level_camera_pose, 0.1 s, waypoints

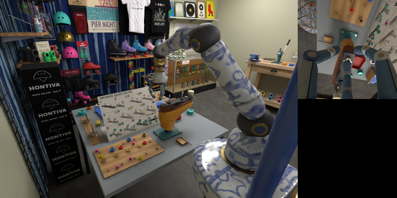R 58 355 847, 0 100 0, -29 0 96, 34, tips 0 -26 147, 21 13 147, -22 12 147. Base. Camera 1424, 0 40 92, 100 0 0
R515589462500600500471500596034t500500500i500500500m500500500 B500500500

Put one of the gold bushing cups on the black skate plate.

R496609447500600499416500555036i501500500m499500500
